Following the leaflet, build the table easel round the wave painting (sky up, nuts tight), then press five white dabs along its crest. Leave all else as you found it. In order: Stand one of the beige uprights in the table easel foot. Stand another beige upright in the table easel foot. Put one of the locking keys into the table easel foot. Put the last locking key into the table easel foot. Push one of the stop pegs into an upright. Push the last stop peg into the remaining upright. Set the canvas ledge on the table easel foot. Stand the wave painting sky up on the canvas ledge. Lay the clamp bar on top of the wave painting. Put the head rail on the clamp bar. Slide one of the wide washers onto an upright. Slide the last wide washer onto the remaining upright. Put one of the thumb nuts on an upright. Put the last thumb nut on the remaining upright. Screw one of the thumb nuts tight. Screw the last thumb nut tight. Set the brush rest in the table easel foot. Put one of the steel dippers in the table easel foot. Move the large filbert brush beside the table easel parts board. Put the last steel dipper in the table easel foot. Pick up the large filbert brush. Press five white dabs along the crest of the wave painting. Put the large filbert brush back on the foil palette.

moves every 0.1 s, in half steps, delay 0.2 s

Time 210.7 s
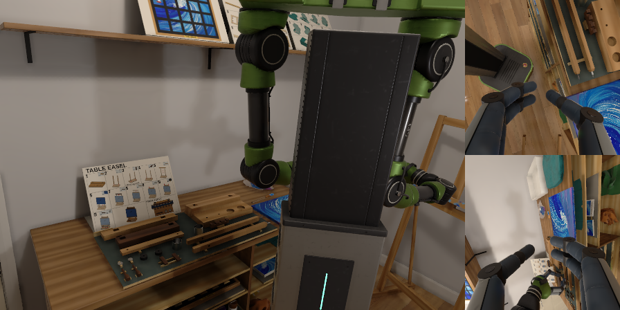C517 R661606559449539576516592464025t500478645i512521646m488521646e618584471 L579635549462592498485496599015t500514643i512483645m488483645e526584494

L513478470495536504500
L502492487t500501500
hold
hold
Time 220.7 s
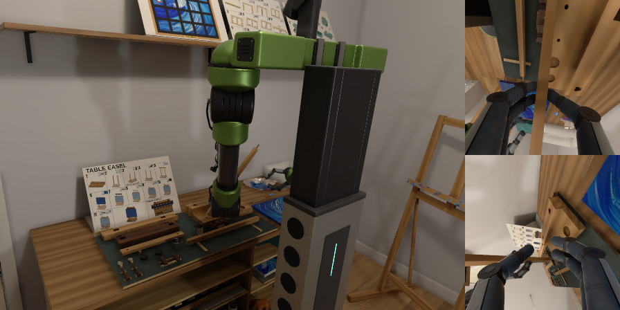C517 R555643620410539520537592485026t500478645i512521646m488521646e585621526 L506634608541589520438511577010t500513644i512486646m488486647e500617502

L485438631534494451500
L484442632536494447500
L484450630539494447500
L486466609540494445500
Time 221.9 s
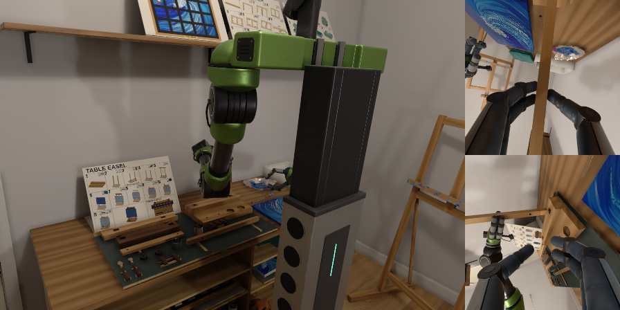C517 R555643620410539520537592485026t500478645i512521646m488521646e585621526 L503626645576541551440514579010t500513644i512486646m488486647e491609519

L500498497
L500500497500502500500
L501504498498508499500
L503508500498510496500
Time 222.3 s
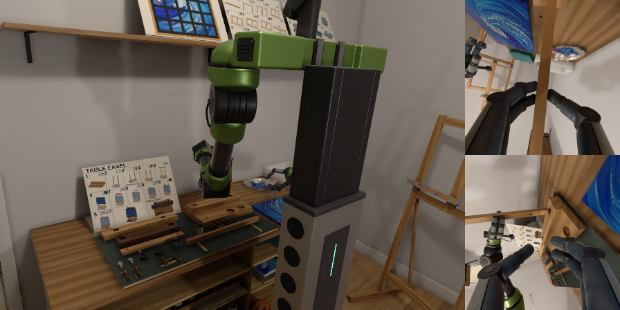C517 R555643620410539520537592485026t500478645i512521646m488521646e585621526 L503627645576541551440514579010t500513644i512486646m488487647e491609519

L504508501498510496500
L504510498498508496500
L504510495
L502512494500502500500
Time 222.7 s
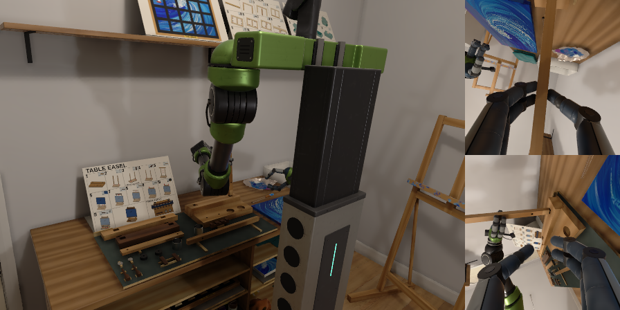C517 R555643620410539520537592485026t500478645i512521646m488521646e585621526 L504629645580540545445517582010t500513644i512486646m488487647e490607521

L501510496
L501512496
L502512497
L502512497
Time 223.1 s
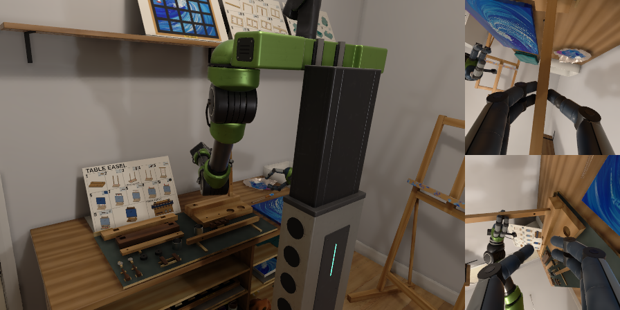C517 R555643620410539520537592485026t500478645i512521646m488521646e585621526 L504630645580540545445516582010t500513644i512486646m488487647e489607521

L501512496
L501512496
L502512494
L502510494
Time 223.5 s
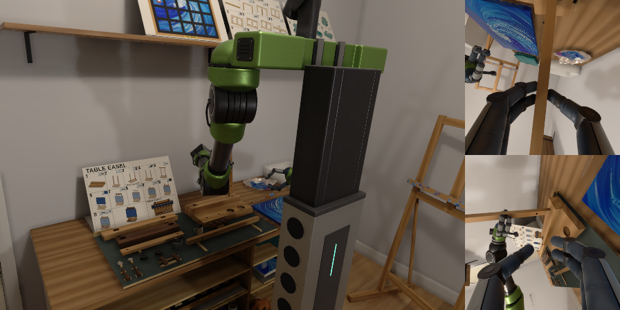C517 R555643620410539520537592485026t500478645i512521646m488521646e585621526 L504633645580540545445516582010t500513644i512486646m488487647e490608521

L502512494
L501512496
L501512496
L501512496
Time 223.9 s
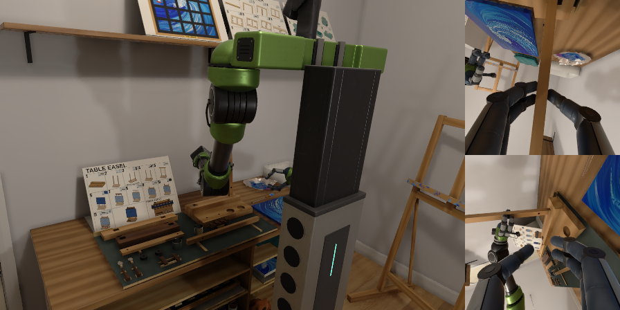C517 R555643620410539520537592485026t500478645i512521646m488521646e585621526 L504635644580540545446516582010t500513644i512486646m488487647e490608520

L501512496
L501512496
L501512496
L501508496
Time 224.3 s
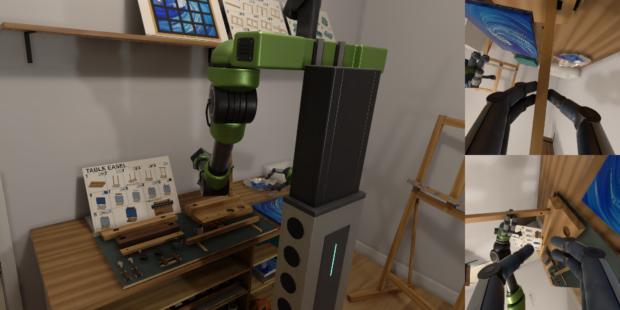C517 R555643620410539520537592485026t500478645i512521646m488521646e585621526 L504638644580540545445516582010t500513644i512486646m488487647e490608520

L501504496
L501504496
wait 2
L500498497500500500500t500478490i500521489
hold
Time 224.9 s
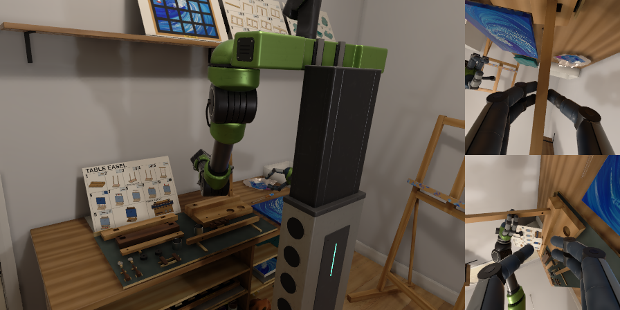C517 R555643620410539520537592485026t500478645i512521646m488521646e585621526 L504638644580539545445516582010t500513644i512486646m488487646e490608520

hold
hold
Lt500486495i500513495m500514494
Lt500498499i500502499m500502499
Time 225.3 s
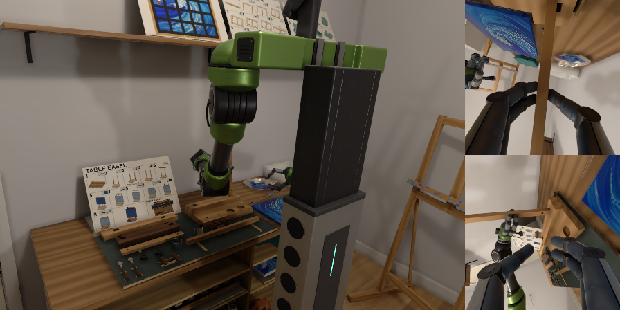C517 R555643620410539520537592485026t500478645i512521646m488521646e585621526 L504638644580539545445516582012t500515645i512486646m488486647e490608520

Lt500501500i500499500m500499500
Lt500502500i500498500m500498500
Lt500503500i500497500m500497500
Lt500505500i500494500m500494500
Lt500506500m500494500
Lm500496500
Lt500502500
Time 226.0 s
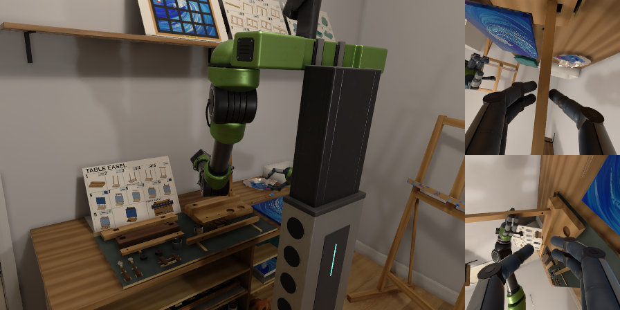C517 R555643620410539520537592485026t500478645i512521646m488521646e585621526 L504638644580539545445516582024t500521645i512480646m488480647e490608520

hold
Lt500503500i500497500m500497500
hold
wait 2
L493496492
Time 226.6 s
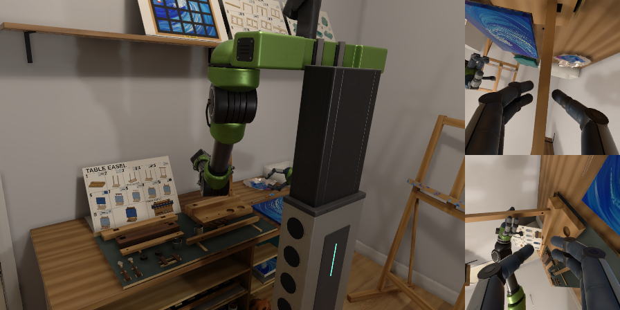C517 R555643620410539520537592485026t500478645i512521646m488521646e585621526 L504638644580539545445516582031t500525645i512477647m488477647e490608520

L474488481
L457484471499500502500
L450480460496500505500
L455486454492502514500t500499500m500501500
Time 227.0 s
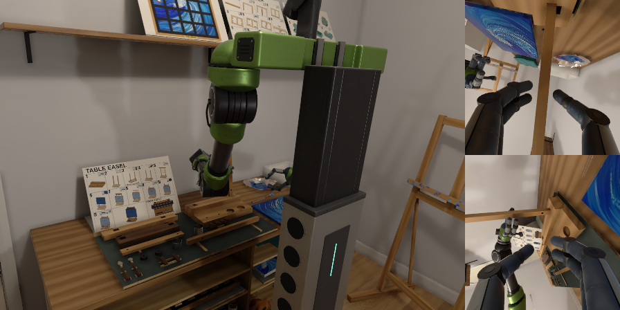C517 R555643620410539520537592485026t500478645i512521646m488521646e585621526 L500637641580540545445516582032t500525645i512476647m488476647e489609518

L470500443482506531500
L485518429471508549500i500501500m500502500
L501536411465508561500t500499500m500501500
L510552396462506564500m500501500
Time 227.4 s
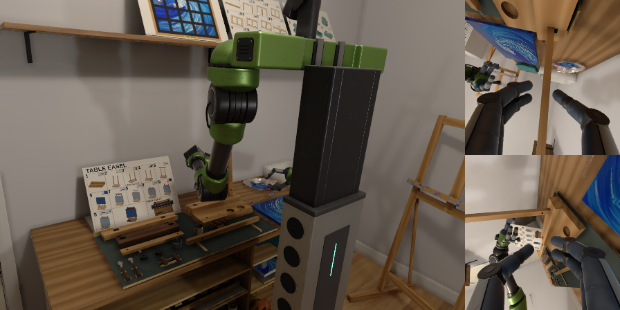C517 R555643620410539520537592485026t500478645i512521646m488521646e585621526 L495637633574554540445515582031t500524645i512476647m488477647e489611514

L516558385461504566500t500495499i500503499m500504499
L516562378460504565500t500499500i500501500m500501500
L518562374458504566500t500495499i500504499m500504499
L518562371458504566500t500501500i500501500m500499500
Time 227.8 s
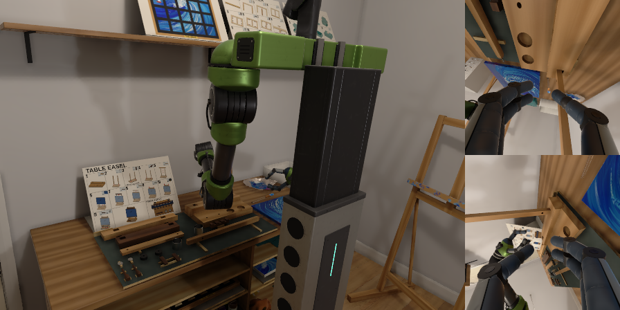C517 R555643620410539520537592485026t500478645i512521646m488521646e585621526 L496647615549584523442512581026t500522645i512478646m488480646e495616505

L519562370460504567500
L520562368460502567500t500502501i500499501
L520562365460502567500
L520560363460502567500
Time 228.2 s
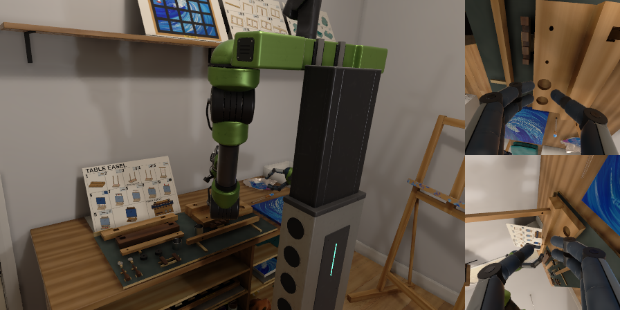C517 R555643620410539520537592485026t500478645i512521646m488521646e585621526 L498658593513599501439507579026t500522645i512479646m488479646e501619494

L519560360462504569500
L517554376466504559500
L509536417477504541500
L503516460
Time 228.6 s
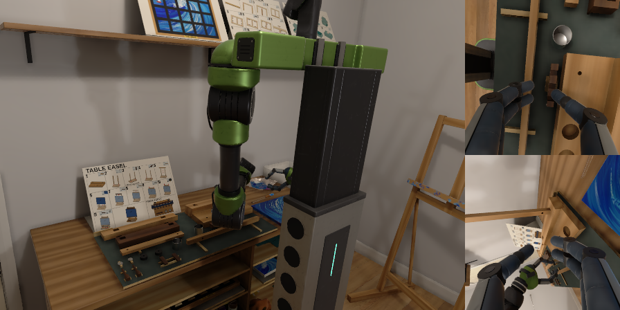C517 R555643620410539520537592485026t500478645i512521646m488521646e585621526 L501669568472594478439500579027t500522646i512479647m488479646e504621484

hold
hold
hold
L501532498
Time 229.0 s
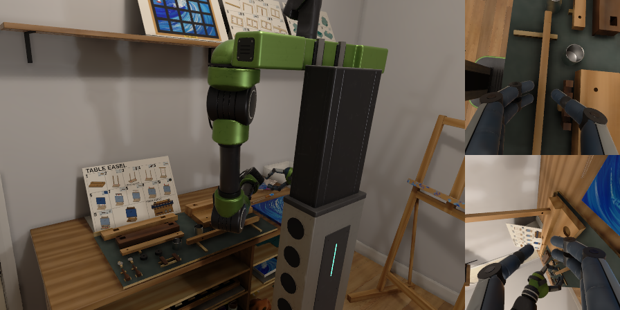C517 R555643620410539520537592485026t500478645i512521646m488521646e585621526 L501670566467591476440500580027t500522646i512479647m488479646e504621483

L504564498
L502576497
L501562498
L501536498
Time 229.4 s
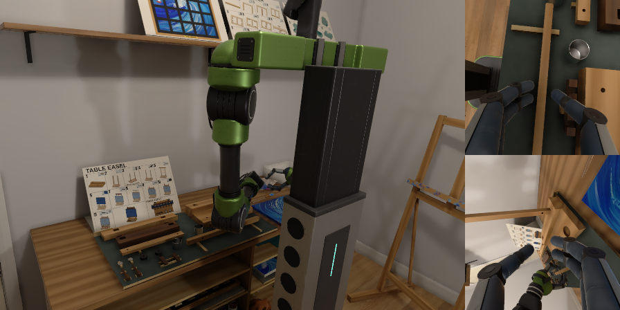C517 R555643620410539520537592485026t500478645i512521646m488521646e585621526 L501679566467591475440500580027t500522646i512479647m488479646e504621483

hold
hold
Lt500495500i500505500m500503500
Lm500504500
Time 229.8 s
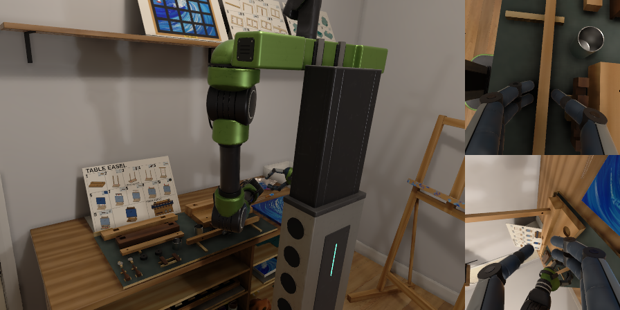C517 R555643620410539520537592485026t500478645i512521646m488521646e585621526 L501682566467591475440500580027t500522646i512479647m488479646e505621483

Lt500494500i500506500m500504500
Lt500494500i500506500m500504500
Lt500494500i500506500m500504500
Lt500500499i500506500m500504501
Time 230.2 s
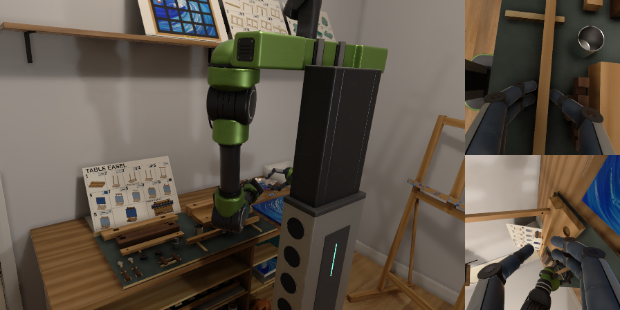C517 R555643620410539520537592485026t500478645i512521646m488521646e585621526 L501682566467591476440500580016t500516646i512484647m488483646e505621483

Lt500501499i500501499m500504500
Lt500497499i500503499m500501500
Lt500486495i500509496m500506497
Lt500476490i500516493m500513494
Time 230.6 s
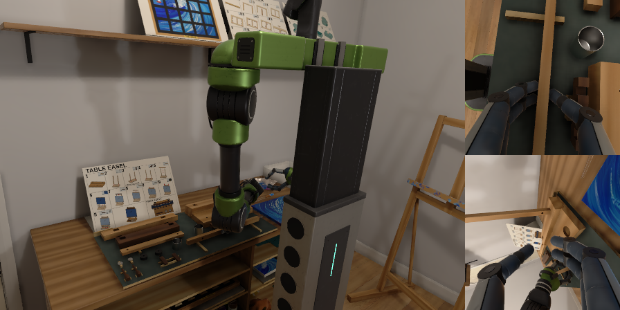C517 R555643620410539520537592485026t500478645i512521646m488521646e585621526 L501682566467591476440500580014t500516646i512486647m488486647e505621483

Lt500472485i500522490m500519491
Lt500474486
Lt500475487m500520491
Lt500476487i500523489
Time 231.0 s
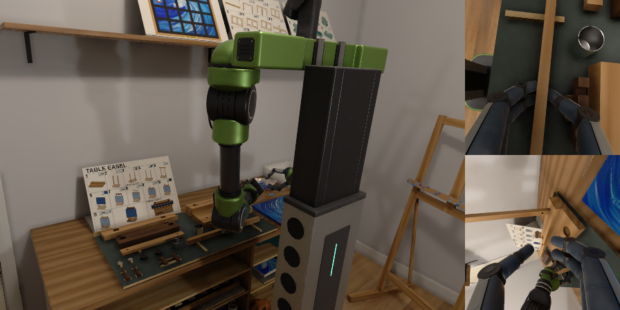C517 R555643620410539520537592485026t500478645i512521646m488521646e585621526 L501682566467591475440500580010t500513645i512486647m488486646e505621483

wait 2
L500460497
L498420499
L496390502
L492386507501498496500
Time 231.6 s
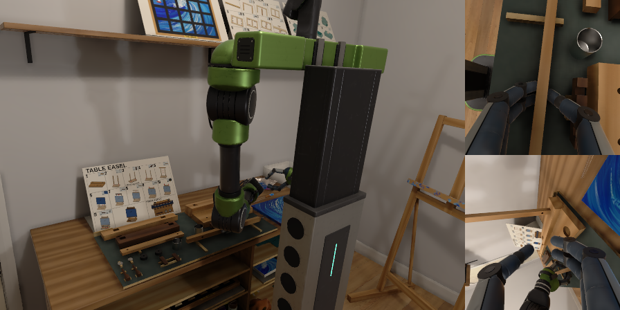C517 R555643620410539520537592485026t500478645i512521646m488521646e585621526 L501677566467591476440500580010t500513645i512486647m488486646e504621483

L480392520511496478500
L464398535522494457500
L440404558534494441500
L422408574540492435500
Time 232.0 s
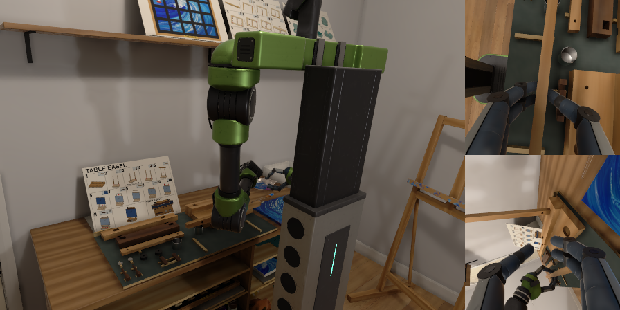C517 R555643620410539520537592485026t500478645i512521646m488521646e585621526 L498658570482597482438503578010t500513645i512486647m488486646e504621483

L410410588543492435500
L407410593545492436500
L404410593545494436500
L403410590546494437500
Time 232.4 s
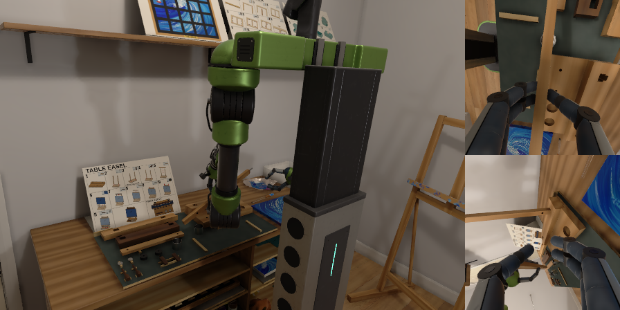C517 R555643620410539520537592485026t500478645i512521646m488521646e585621526 L484643585520598506437509577010t500513645i512486647m488486646e499620489

L404412586546494437500
L405416581548494436500
L413424577548494436500
L423434570548494436500
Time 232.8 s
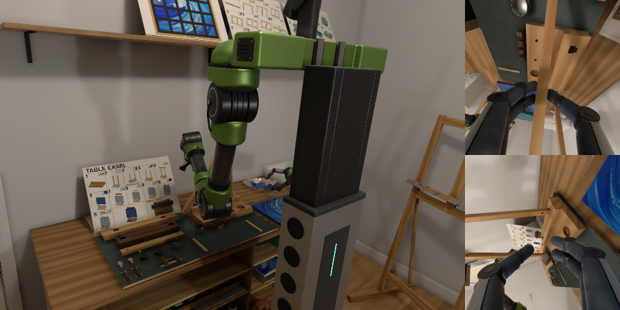C517 R555643620410539520537592485026t500478645i512521646m488521646e585621526 L469629601553579530438512578010t500513645i512486647m488486646e489617499

L441452556544494438500
L459472539540494443500
L480508520528494459500
L494536505
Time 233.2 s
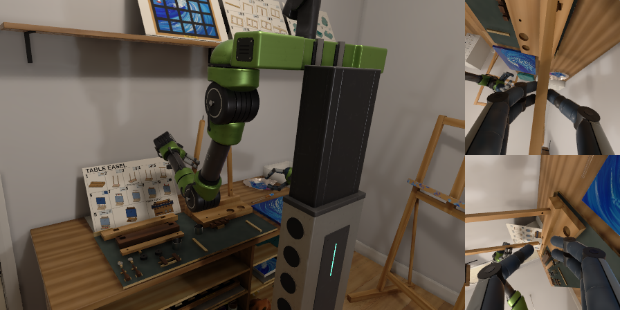C517 R555643620410539520537592485026t500478645i512521646m488521646e585621526 L460620611574547548440514579010t500513645i512486647m488486646e479614503

L501540498t500477488m500520490
hold
hold
hold
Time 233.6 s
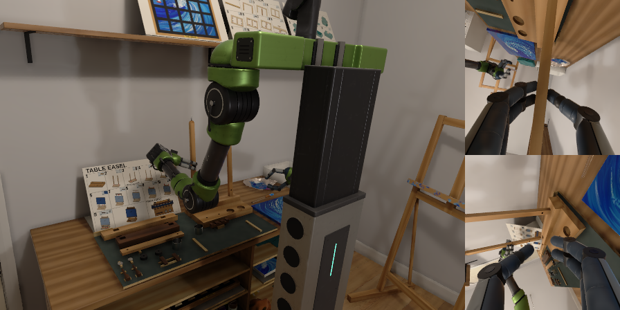C517 R555643620410539520537592485026t500478645i512521646m488521646e585621526 L459626611576540551440514579010t500513645i512486647m488486646e479614501

L502500497
hold
L502500497500502500500
L503504500498504499500
L502508501498506499500
L502512501496506499500
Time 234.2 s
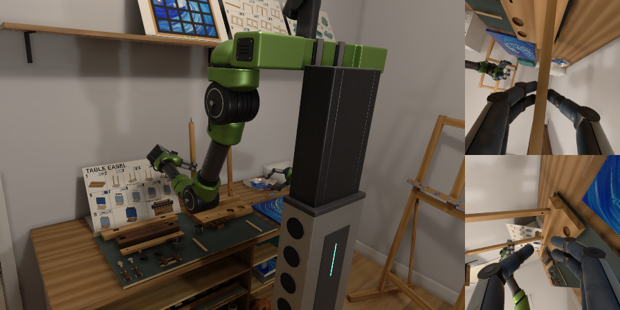C517 R555643620410539520537592485026t500478645i512521646m488521646e585621526 L459626611576541550440514579010t500513645i512486647m488486646e479614502

L502512501497506500500
L501512498
L502512497
L504512495
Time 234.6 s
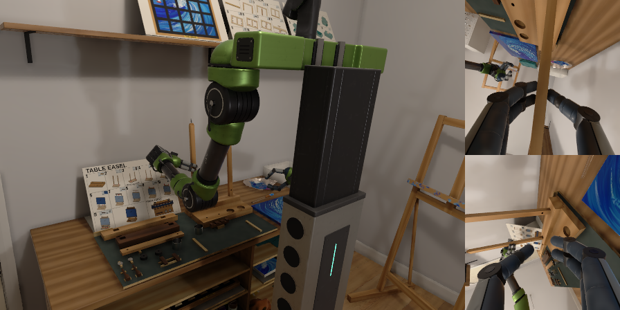C517 R555643620410539520537592485026t500478645i512521646m488521646e585621526 L460628612578541547443516581010t500513645i512486647m488486646e478613503

L504512495
L502512497
L502512497
L501512496
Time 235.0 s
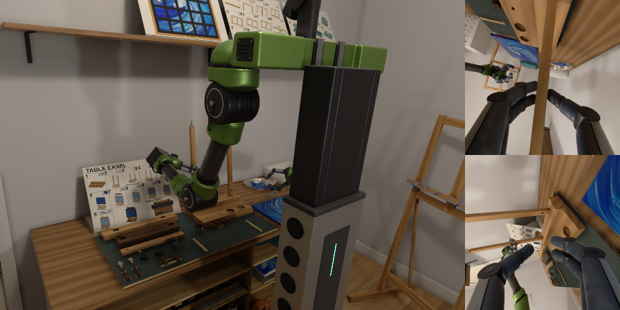C517 R555643620410539520537592485026t500478645i512521646m488521646e585621526 L460630611578541547443516581010t500513645i512486647m488486646e478614503

L501512496
L501512496
L502512497
L502512497
